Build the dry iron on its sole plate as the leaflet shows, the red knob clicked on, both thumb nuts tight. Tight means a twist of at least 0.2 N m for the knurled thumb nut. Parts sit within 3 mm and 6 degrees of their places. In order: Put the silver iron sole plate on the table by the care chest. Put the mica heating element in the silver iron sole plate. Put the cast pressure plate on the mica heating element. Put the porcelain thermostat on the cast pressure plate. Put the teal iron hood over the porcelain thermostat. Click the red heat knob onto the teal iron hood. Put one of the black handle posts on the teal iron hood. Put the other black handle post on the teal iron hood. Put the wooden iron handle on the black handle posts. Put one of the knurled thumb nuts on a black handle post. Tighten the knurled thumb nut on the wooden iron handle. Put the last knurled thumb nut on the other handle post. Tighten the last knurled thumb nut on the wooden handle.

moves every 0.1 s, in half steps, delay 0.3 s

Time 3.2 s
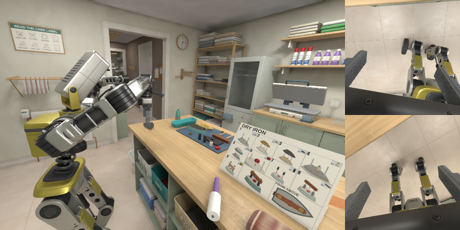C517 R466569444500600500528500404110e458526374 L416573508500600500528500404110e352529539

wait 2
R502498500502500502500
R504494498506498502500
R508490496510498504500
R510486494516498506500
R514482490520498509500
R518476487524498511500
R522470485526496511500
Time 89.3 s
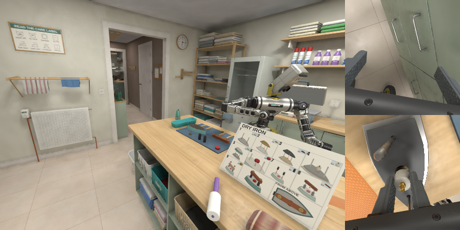C517 R665624494500600500471500596024e618570549 L765673472465591477407464498110e813634550

R500510500
R500508500
R500506500
hold
hold
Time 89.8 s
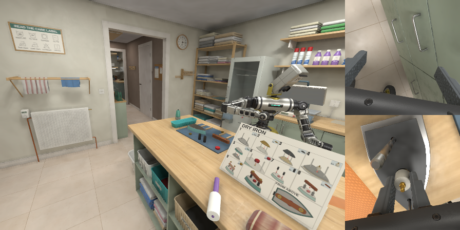C517 R665627494500600500471500596024e618571549 L765673472465591477407464498110e813634550

hold
R500504500e498494502
R500508500
R500508502
R500508502500500500515
R500506500
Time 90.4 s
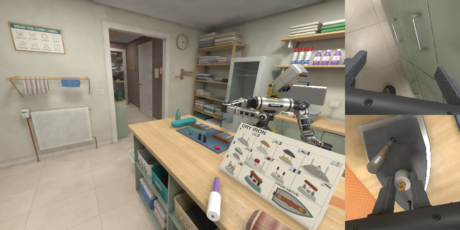C517 R665628494500600500471500596024e618571549 L765673472465591477407464498110e813634550

hold
hold
hold
hold
R500496500
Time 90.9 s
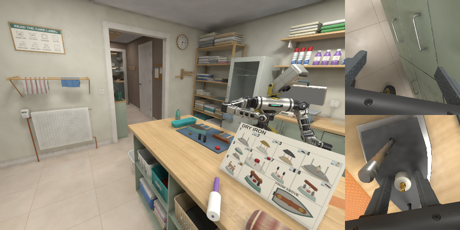C517 R665630494500600500471500596039e618572549 L765673472465591477407464498110e813634550

R500482500
R500464500
R500432500
R500406500
R500390500
R498390502e504450496
R482408513500504500500e494460514
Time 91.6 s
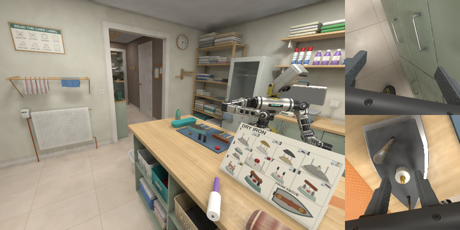C517 R665622494500600500471500596039e618569549 L764673472465591477407464498110e813634550

R461436529500510500540
R437470546502516500540
R418494560502520500540
R408508567500524500531
R406512567500528500500
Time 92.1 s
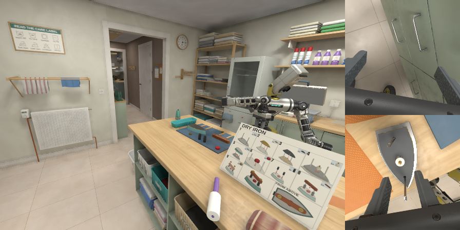C517 R661597497500600499474501597050e616559552 L765673472465591477407464498110e813634550

R408516567500532500500
R408520567502534500500
R408522567502536500500
R410522565500536500500
R410524565500536502500
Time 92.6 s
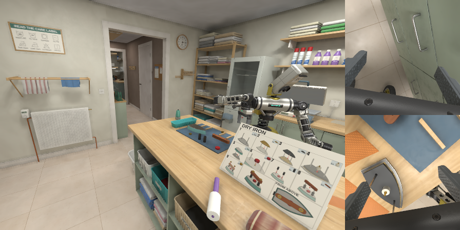C517 R638598514500600499497501600110e607563577 L765673472465591477407464498110e813634550

R408524565502536502500
R408524565502536500500
R410524567500538500500
R410524567500538500500e516506562
R410524565500536500500e515506550
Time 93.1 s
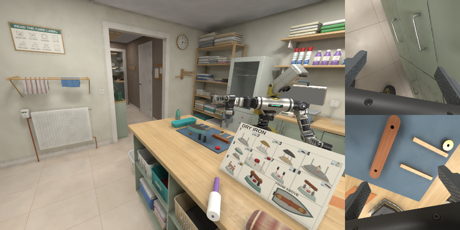C517 R613604532500600500530500595110e607565602 L765673472465591477407464498110e813634550

R408524565500536502500e513504540
R408524567500536502500e511500532
R410524567500536500500e509500524
R412526564500536500500e504500514
R424530554500528502500e502500506
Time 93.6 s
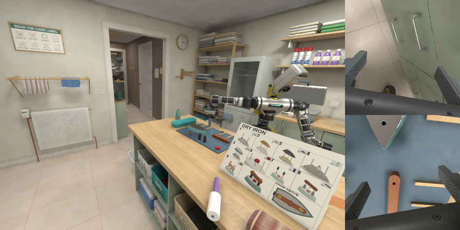C517 R589611549500600500560500580110e612566617 L765673472465591477407464498110e813634550

R441534542500518502500e500500502
R459534531500510502500e498500500
R473530519e496502498
R488518508
hold
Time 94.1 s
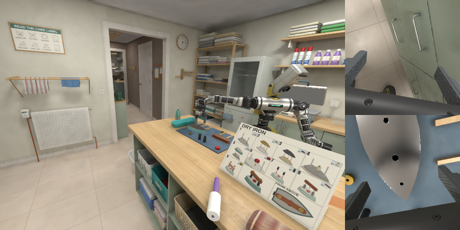C517 R568618565500600500580500561110e613566621 L764673472465591477407464498110e813634550

hold
hold
hold
hold
hold
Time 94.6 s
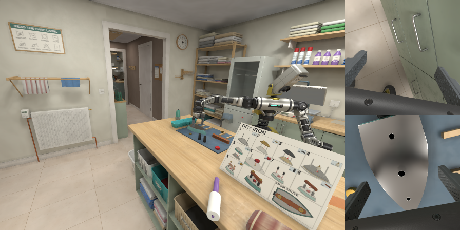C517 R564622567500600500581501559110e613566620 L764673472465591477407464498110e813634550

R500500498
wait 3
R496510506
R494518510502498498500
R494524508
R498524502
R500524502
R500520502
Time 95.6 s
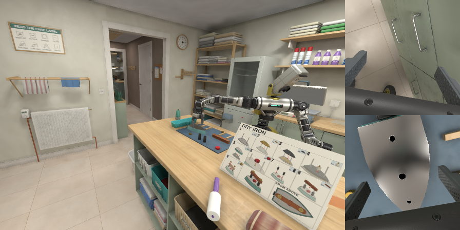C517 R564624568500600500580500560110e613566620 L765673472465591477407464498110e813634550

R500512500
hold
hold
R500500500500500500470
hold
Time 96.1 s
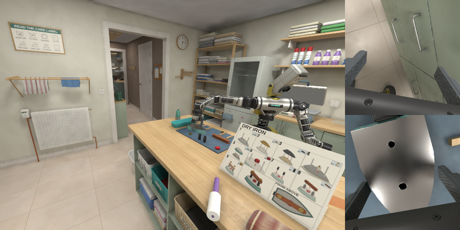C517 R563630568500600500580499560110e613566620 L764673472465591477407464498110e813634550

hold
hold
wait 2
R500482500
R500462500
R504430496
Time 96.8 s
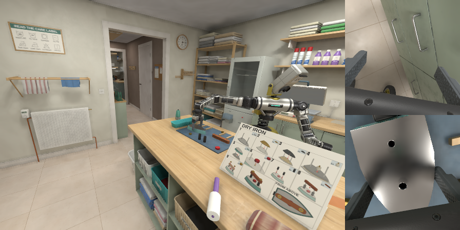C517 R563630568500600500580499560096e613566620 L765673472465591477407464498110e813634550

R512408490500496500500
R537414473500484500500
R561436456500472500500e496504498
R580456442500464500500e496506492
R588466434500460500500e492504484
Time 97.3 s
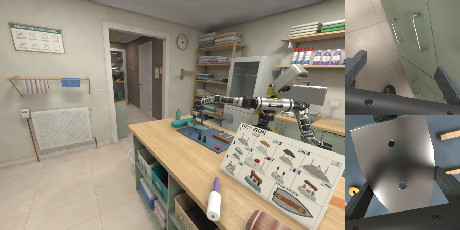C517 R564616567500600500579500561096e613565620 L764673472465591477407464498110e813634550

R592472431500458500500
R592472431500456498500
R592472433500458498500
R592472433500458500500
R592474433500458500500
